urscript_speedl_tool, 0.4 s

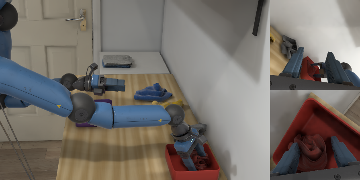R 256 765 1018, 46 88 5, -54 32 -78, 68. L -34 590 1283, 100 0 -7, -5 -71 -70, 48. Base. Camera 1590, 1 43 90, 100 -3 0

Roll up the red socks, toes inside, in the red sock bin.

speedl(in_tool([-0.007, 0.007, 0.023, 0.00, 0.00, 0.00]), a=5) # right
rq_move(62) # right
speedl(in_tool([0.000, 0.000, 0.000, 0.00, 0.00, 0.00]), a=5) # left
rq_move(124) # left
set_base([0.000, 0.000, 0.000])
